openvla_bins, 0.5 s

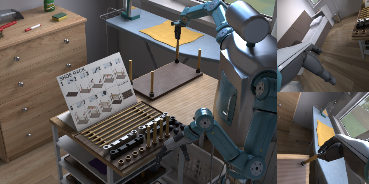R 251 -344 2794, -1 85 53, -16 -53 83, 0, tips 15 41 125, 24 55 126, 7 52 125. L 136 267 1727, 0 85 52, 98 -9 15, 96, tips 15 12 123, 21 -106 124, 4 -106 125. Base. Camera 1362, 0 -85 -52

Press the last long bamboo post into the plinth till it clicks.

128 137 133 128 128 128 0 128 134 126 127 125 127 128 126 127 128 128 128 128 128 128 255 128 128 128 128 128 128 128 128 128 128 128 128
